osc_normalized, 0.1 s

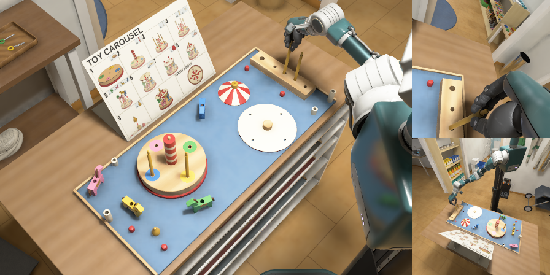R 90 -691 179, 6 -1 -100, 29 -96 3, 2, tips 15 37 125, 24 55 125, 6 54 125, -10 41 61, -21 41 55. Base. Camera 392 365 1193, -1 -56 -83, -100 2 1

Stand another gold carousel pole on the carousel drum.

[0.094, 0.073, 0.043, 0.000, -0.002, 0.061, 1.00, 0.000, 0.000, 0.000, 0.000, 0.000, 0.000, 0.000, 0.000, 0.000, 0.000, 0.000, 0.000, 0.000, 0.000, 0.000, 0.000, 0.000, 0.000]
